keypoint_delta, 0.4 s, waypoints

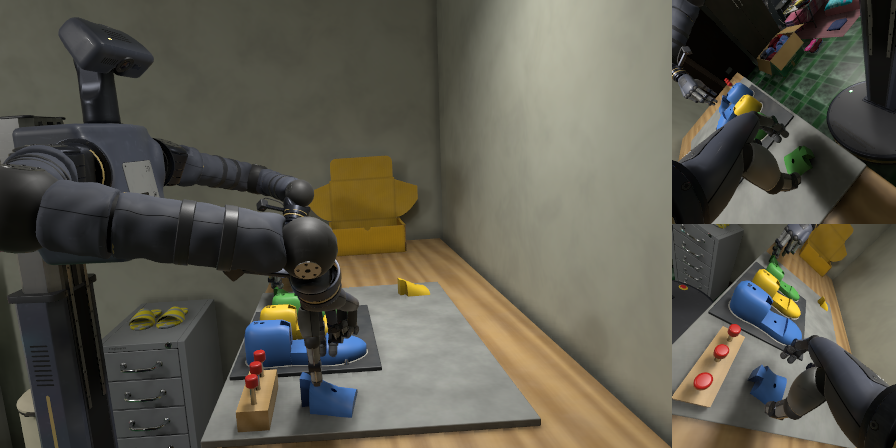R -41 320 673, 0 100 1, 15 -1 99, 71, tips 15 4 125, 24 90 125, 7 90 125, -10 40 66, -21 39 59. L -150 331 1160, 0 100 0, 32 0 95, 57, tips 15 -11 125, 24 -83 126, 6 -83 126, -10 -40 66, -22 -39 59. Camera 402, -1 17 98, 100 6 0

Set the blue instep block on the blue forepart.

R500517501500500495501501504t500500500i500500500m500500500r500500500l500501499 L500485501501500503499500495t500500500i500500500m500500500r500500500l500500500
